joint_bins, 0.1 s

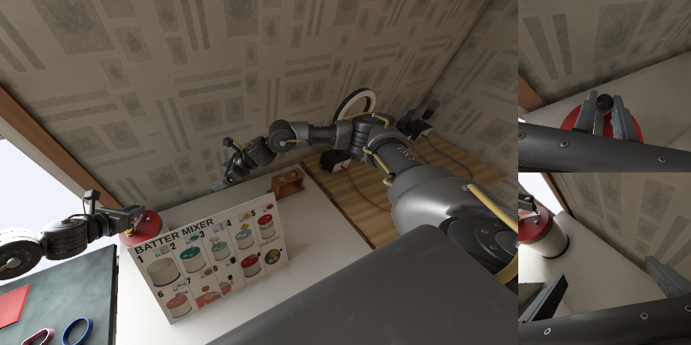R joints 74 38 -88 103 -37 -17 -93, 598 -88 223, 42 59 -69, 81 -58 0, 110. L joints 76 51 -107 109 -12 -25 -91, 600 214 186, 63 -45 -63, -58 -82 1, 21. Torso joints 826. Base. Camera 122 -32 741, 62 -27 -74, -41 -91 0

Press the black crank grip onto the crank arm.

128 128 128 128 128 128 128 255 126 128 128 127 130 128 126 0 128 128 128 128
